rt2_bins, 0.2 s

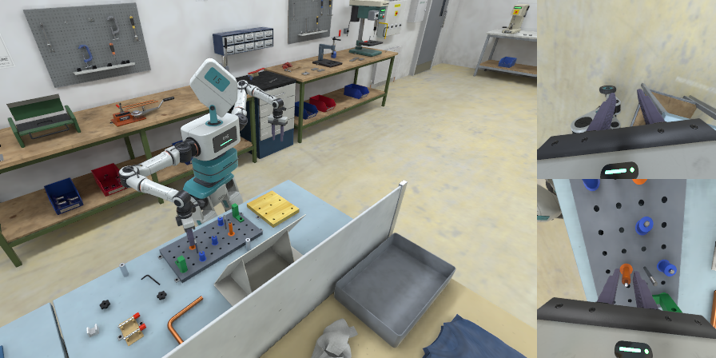R 323 -502 71, 0 0 -100, 87 -50 0, 32. L 202 470 183, 0 0 -100, 98 17 0, 50. Base. Camera 1253 -1160 1147, -47 68 -56, 83 56 -2

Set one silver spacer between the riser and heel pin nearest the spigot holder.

0 129 128 146 128 128 128 192 128 128 128 128 128 128 155 128 128 128
